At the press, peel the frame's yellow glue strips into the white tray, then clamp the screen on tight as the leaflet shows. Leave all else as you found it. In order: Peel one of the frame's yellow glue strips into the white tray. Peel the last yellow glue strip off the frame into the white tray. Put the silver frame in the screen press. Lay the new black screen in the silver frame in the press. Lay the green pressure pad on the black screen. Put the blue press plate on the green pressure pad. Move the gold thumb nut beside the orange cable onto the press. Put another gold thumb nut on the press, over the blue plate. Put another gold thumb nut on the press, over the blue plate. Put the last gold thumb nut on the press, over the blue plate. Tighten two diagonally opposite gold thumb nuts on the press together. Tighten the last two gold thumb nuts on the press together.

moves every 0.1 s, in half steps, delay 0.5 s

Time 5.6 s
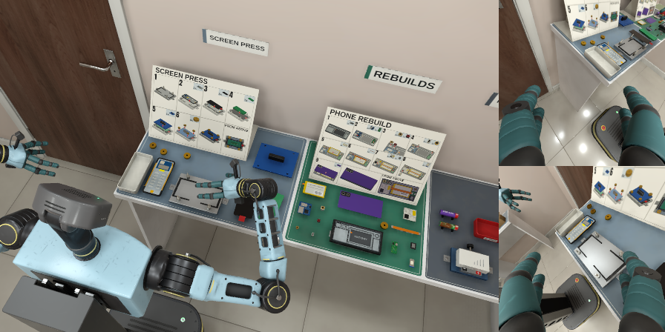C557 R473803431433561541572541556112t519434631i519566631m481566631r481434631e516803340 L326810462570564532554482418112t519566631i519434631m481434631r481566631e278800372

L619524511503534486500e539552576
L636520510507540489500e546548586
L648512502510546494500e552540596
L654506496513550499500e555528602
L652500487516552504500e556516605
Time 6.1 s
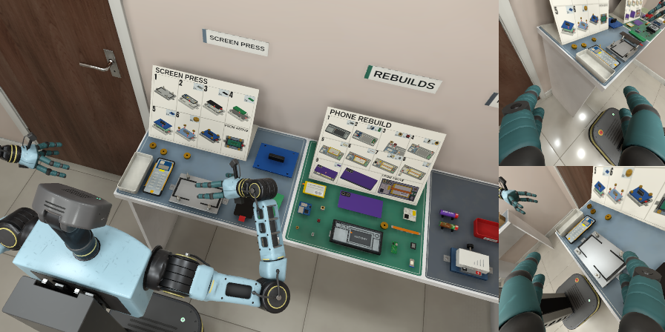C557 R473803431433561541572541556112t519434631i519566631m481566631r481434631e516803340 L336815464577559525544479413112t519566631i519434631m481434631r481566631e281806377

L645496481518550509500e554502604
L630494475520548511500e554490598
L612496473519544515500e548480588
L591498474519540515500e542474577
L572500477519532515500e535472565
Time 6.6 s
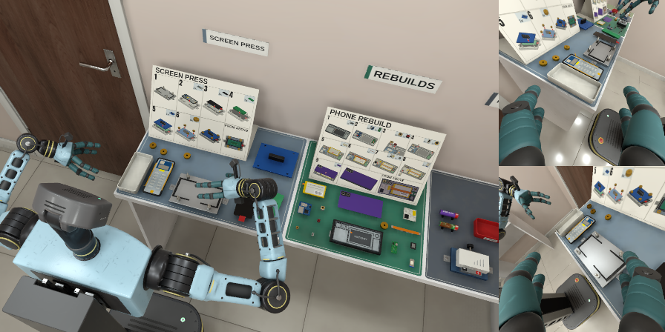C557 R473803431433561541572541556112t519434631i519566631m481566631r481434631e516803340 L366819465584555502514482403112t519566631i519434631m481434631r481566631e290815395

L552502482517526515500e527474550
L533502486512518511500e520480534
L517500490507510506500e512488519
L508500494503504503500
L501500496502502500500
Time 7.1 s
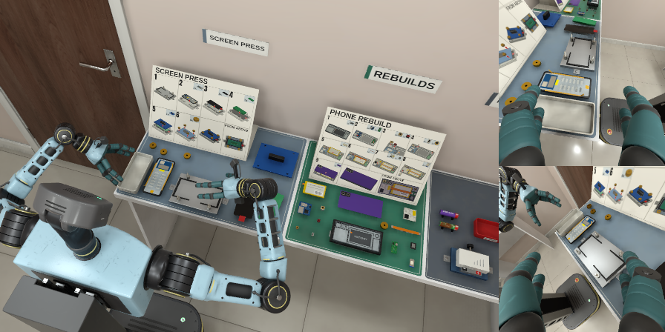C557 R473803431433561541572541556112t519434631i519566631m481566631r481434631e516803340 L391818460575564483482495402112t519566631i519434631m481434631r481566631e301813416

hold
hold
hold
hold
hold
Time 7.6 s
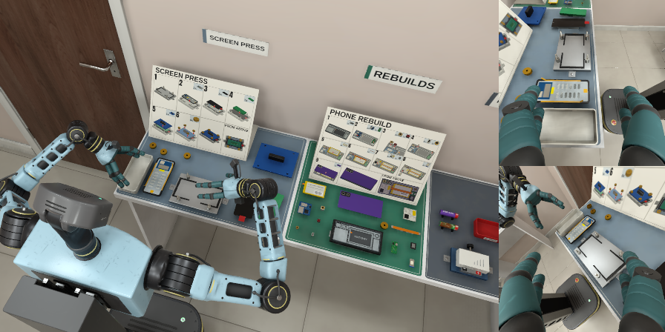C557 R473803431433561541572541556112t519434631i519566631m481566631r481434631e516803340 L397819457569570480472500404112t519566631i519434631m481434631r481566631e304809423

L499498498
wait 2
R480506514503494497500t500509500i500491500m500491500r500509500 L512518493t500490500i500510500m500510500r500490500
R457516532506486493500t500512500i500488500m500488500r500512500 L525540490t500488500i500512500m500512500r500488500
R432526555511478488500t500511500i500489500m500489500r500511500 L539562485t500489500i500512500m500512500r500488500
R414534571514474485500t500511499i500490499m500490499r500510499 L541568486t500489500i500511500m500511500r500489500
R401538580518470484500t500511500i500489500m500489500r500511500 L536560487t500489500i500511500m500511500r500489500
R395538583520468485500t500511500i500489500m500489500r500511500 L528548488t500489500i500511500m500511500r500489500
R392540584522468487500t500512500i500488500m500488500r500512500 L517528492t500489500i500511500m500511500r500489500
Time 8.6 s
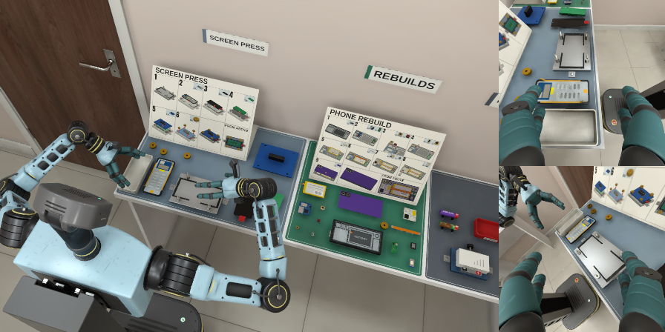C557 R472804432433562541571540557107t519439632i519562632m481562632r481438632e516803340 L398820457569570480472500404107t519561632i519438632m481438632r481562632e305809423

R393540582523468489500t500512500i500489500m500489500r500511500 Lt500489500i500511500m500511500r500489500
R395542583523468491500t500512500i500489500m500489500r500511500 L503502497t500489500i500511500m500511500r500489500
R397544581524470494500t500512500i500488500m500488500r500512500 L500500498t500488500i500511500m500511500r500489500
R400550578524470494500t500512500i500488500m500488500r500512500e422516581 Lt500488500i500512500m500512500r500488500
R404558569524470496500t500512500i500488500m500488500r500512500 Lt500487500i500512500m500512500r500488500
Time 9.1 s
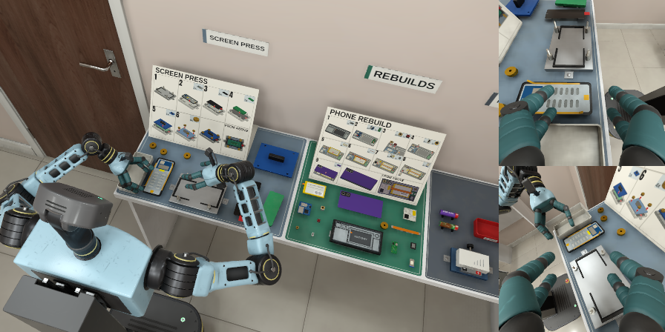C557 R454812448431564533561527574073t519456631i519546631m481546631r481454631e511809360 L406833455569570480472500404073t519544631i519455631m481455631r481545631e308815421

R415564551521472497500t500511500i500487500m500487500r500513500 Lt500488500i500513500m500513500r500487500
R429564536518478501500t500506500i500488500m500488500r500512500 Lt500494499i500512499m500512499r500488499
R450556520514484501500t500504500i500494500m500494500r500506500 Lt500495499i500506499m500506499r500494499
R464546512512488501500i500498499m500498499r500502499
R481530503t500506498i500493497m500493497r500507497 Lt500493498i500507497m500507497r500493497
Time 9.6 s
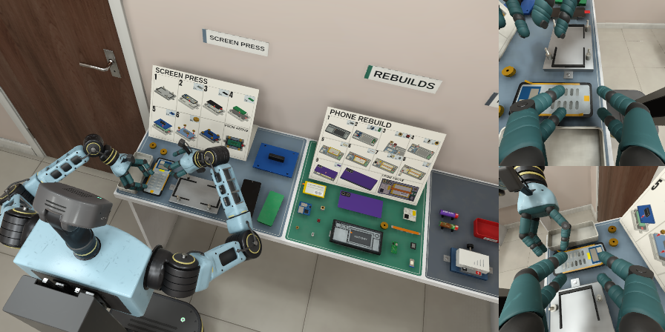C557 R432821465427563527543511590039t519474631i519530632m481530632r481471632e497813380 L406834454569570480472500404040t519526632i519470632m481470632r481530632e309815421

Rt500501500i500498500m500498500r500502500 Lt500499500i500502500m500502500r500498500
Lt500496499i500509498m500509498r500491498
R499500498i500501501m500501501r500499501 Lt500503501i500499501m500499501r500501501
hold
hold
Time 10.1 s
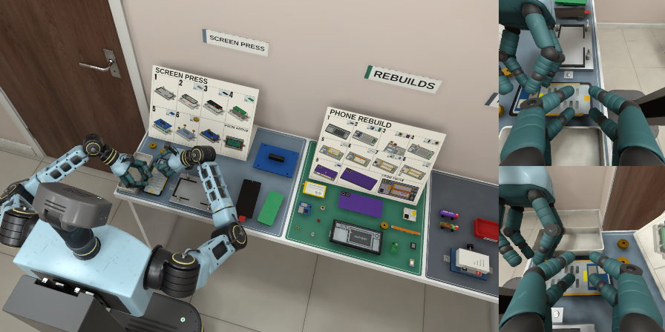C557 R419833472424560522529501596019t519483631i519518631m481518631r481482631e485816388 L406834454569570480472500404018t519516631i519482631m481482631r481518631e309815421

Li500498501m500498501r500502501
hold
R501496496
hold
hold
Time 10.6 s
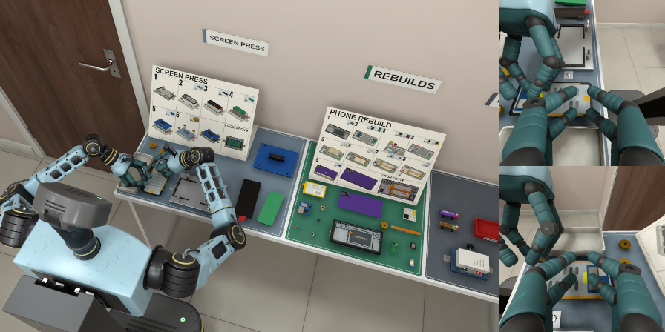C557 R419834472424560523528500596016t519484631i519516631m481516631r481484631e484816388 L406834455569570480472500404014t519515631i519485630m481485630r481515630e309815421

hold
R500508498 L503512497
R500518498 L503524497
R501526496 L503534497
R501526496 L501534496
R500526498500498500500 L499526496
R500524498
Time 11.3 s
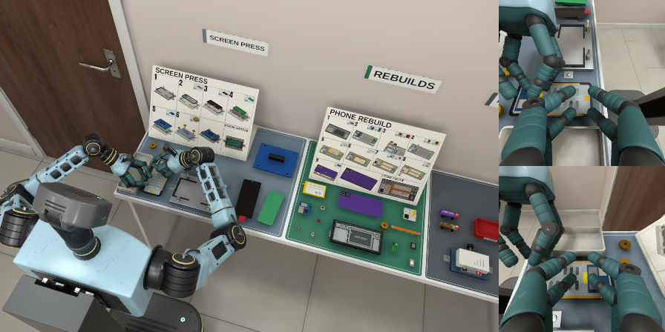C557 R419834472424560523528500596016t519484631i519516631m481516631r481484631e485816388 L406834455569570480472500404016t519516631i519484631m481484631r481516631e309815421

R500518498 L500504498
hold
L500498498
hold
hold
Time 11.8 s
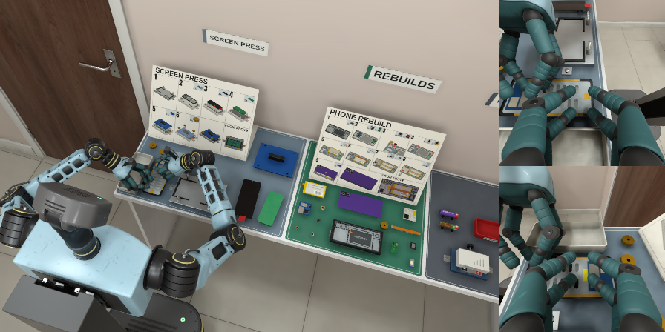C557 R419839472423560523528500596016t519484631i519516631m481516631r481484631e484817387 L406840454569569480472500404016t519516631i519484631m481484631r481516631e309817419

Lt500496500i500505500m500505500r500495500
hold
Lt500496500i500505500m500505500r500495500
Lt500496500i500505500m500505500r500495500
Lt500496500i500505500m500505500r500495500
Lt500496500i500505500m500505500r500495500
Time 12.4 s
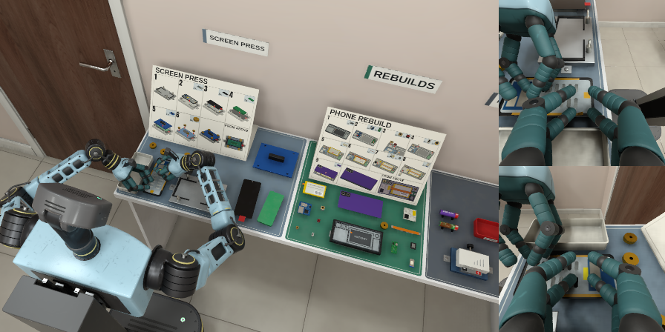C557 R419841472423560522528500596016t519484631i519516631m481516631r481484631e484818387 L406840454569570480472500404016t519516631i519484631m481484631r481516631e309817419

Lt500496500i500505500m500505500r500495500
Lt500496500i500504500m500500499r500499500
L502494500t500499500i500502499m500504499r500497499
L501482504t500495497i500509495m500511495r500489495
L501470511t500499498i500505497m500506497r500494497
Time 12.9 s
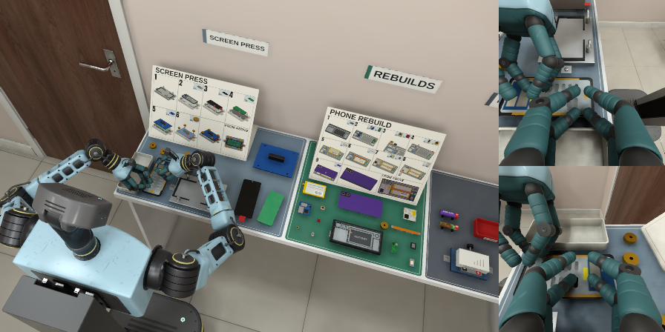C557 R419841472423560522528500596016t519484631i519516631m481516631r481484631e484818387 L406840454569570480472500404002t519509631i519491631m481491631r481509631e309817419

L502458515i500504498m500505498
L503448521
Rr500499501 L503440528
L503434530t500498500
L503426530
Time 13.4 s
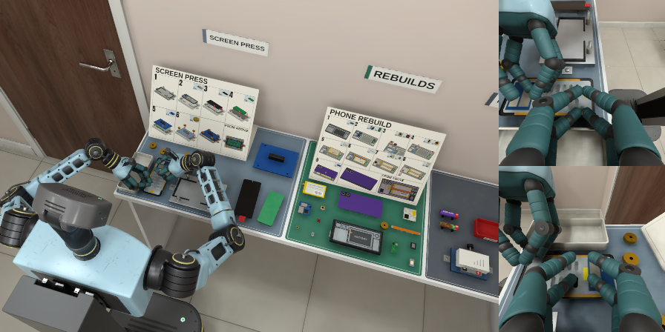C557 R419841472423560522528500596016t519484631i519516631m481516631r481484631e484818387 L406839455569570480472500404000t519507631i519495631m481493631r481506631e309817420

R502490500499500498500m500500501 L501422529
R505466503498500491500 L501416527
R515452514497500487500 L493420527
R528454528498500485500m500500499r500500499 L477428525
R534472535496500484500m500500499 L457448524
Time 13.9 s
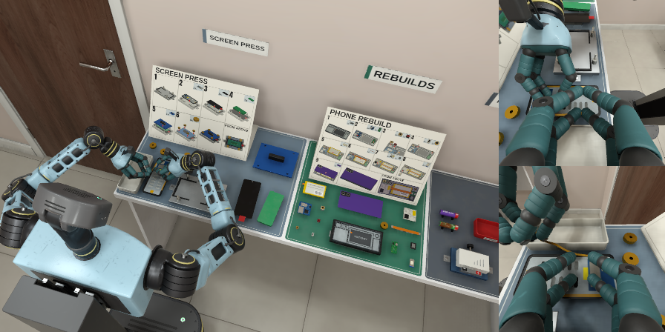C557 R419841472423560522528500596016t519484631i519516631m481516631r481484631e484818387 L407827460569570480472500404000t519508630i519495630m481492631r481506631e312813425

R534488535497500489500 L438470524
R527496525498500491500 L436502517e471500484
L442530508
L460556494
L475574483
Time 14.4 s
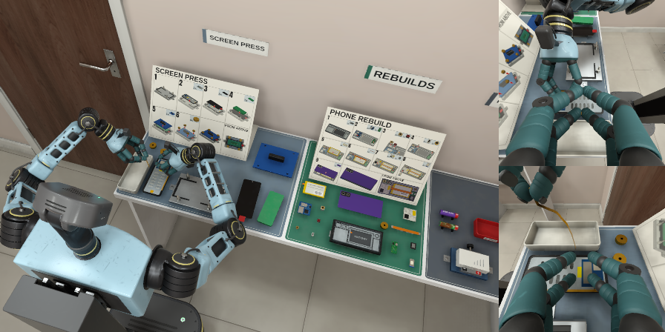C557 R422835475428566521527500596016t519484631i519516631m481516631r481483631e484813390 L405811466569570480472500404000t519508631i519495630m481492631r481506631e315807431

L487580476500500500500
L492580473
L493578471
L493574469
L493568471
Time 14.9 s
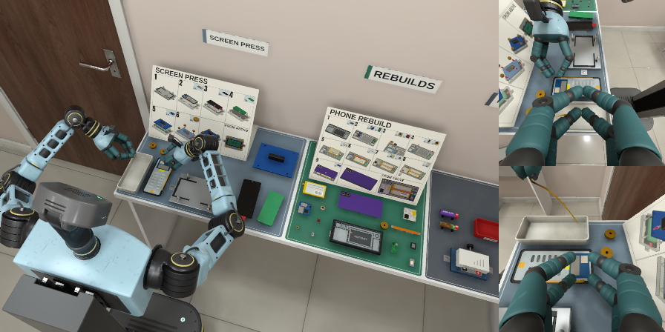C557 R426834479431570520527500596016t519484631i519516631m481516631r481484631e483808395 L394815469569569480472500404000t519508631i519495630m481492631r481506631e309806428

L494558474
L494542482
L497522489
hold
hold
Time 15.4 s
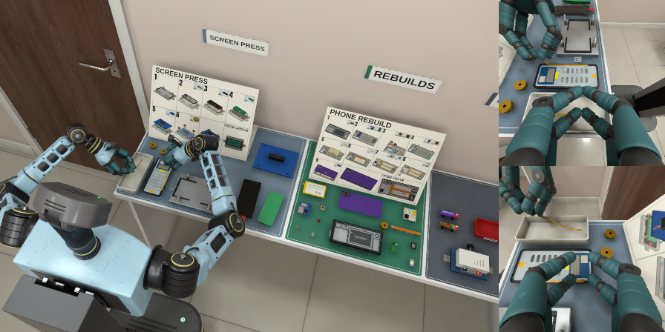C557 R426834479431570520527500596016t519484631i519516631m481516631r481484631e483808395 L392832464569569480472500404000t519508631i519495630m481492631r481506631e304811420

hold
Lt500498499
Lt500500499i500500499m500502498r500500499
Lt500505500i500494500m500496499r500505500
Lt500508501i500490501m500492500r500509501
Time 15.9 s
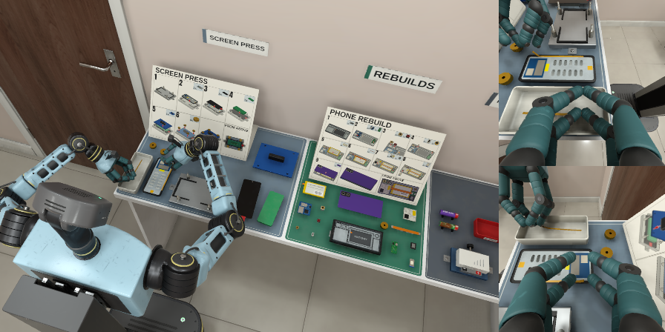C557 R426834479431570520527500596016t519484631i519516631m481516631r481484631e483808395 L391839461569569480472500404000t519508631i519495630m481492631r481506631e301813416

Lt500507501m500491501r500509501
Lm500494501
Li500497500r500503500
hold
L500496498
L502478499
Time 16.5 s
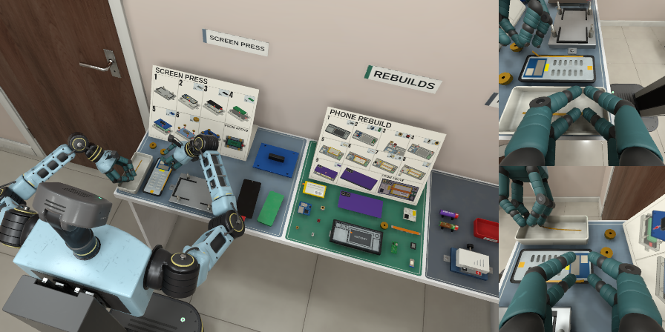C557 R426834479431570520527500596016t519484631i519516631m481516631r481484631e483808395 L391839461569569480472500404002t519510630i519492630m481491630r481508630e301813416

L507456498
L523444498499500498500
L542444498498500493500
L564464500496500491500
L578486501497500489500
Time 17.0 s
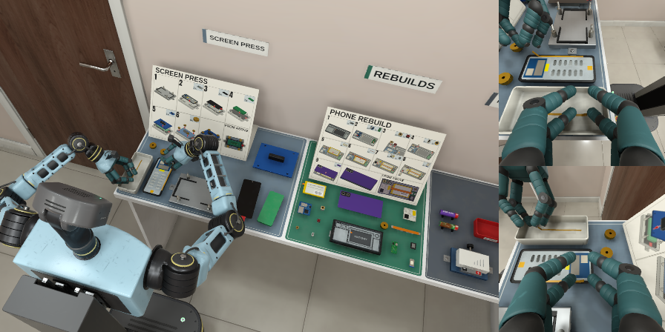C557 R426834479431570520527500596016t519484631i519516631m481516631r481484631e483808395 L391838461569569480472500404015t519516631i519484631m481484631r481516631e301813416

L584504503497500487500
L580512502497500487500
L564518500499500489500
R500498498 L546524499
L527528499499498496500
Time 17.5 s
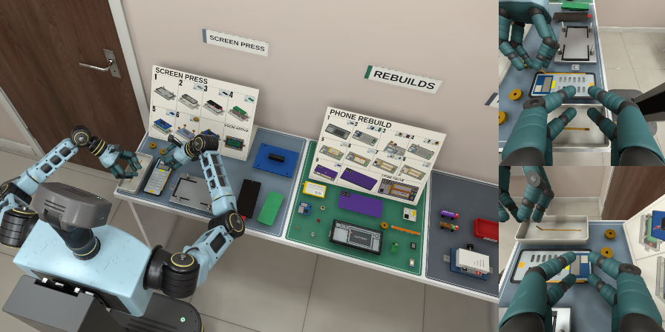C557 R426834479431570520527500596016t519484631i519516631m481516631r481484631e483808395 L398829461572567479472499404015t519516631i519484631m481484631r481516631e305812420

R500500498 L515530498
R500512498500502500500 L509530498
R500524498 L505530497
R500534498 L500530498
R500534498 L500528498
